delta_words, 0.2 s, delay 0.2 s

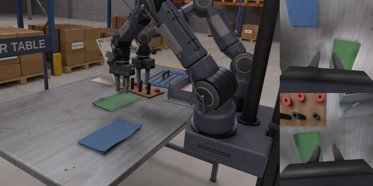R 34 382 1272, 4 100 -2, 83 -4 -56, 38. L -61 382 1131, 3 100 -2, -83 4 56, 38. Base. Camera 491, 2 33 94, 100 -5 0

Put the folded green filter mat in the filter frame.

R left 52 down 12 away 32 tipaway 0 L left 54 down 12 away 33 tipnear 1 tipright 1 B500500500
